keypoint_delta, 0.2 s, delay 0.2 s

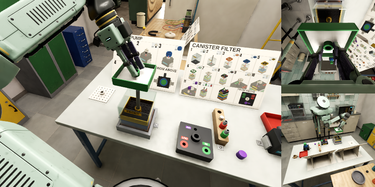R -19 246 384, 46 87 -15, 30 0 95, 29. Base. Head 0 44. Camera 557, 0 69 73, 100 0 0

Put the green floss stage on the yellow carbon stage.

R505526500508500528491500473 B500500500
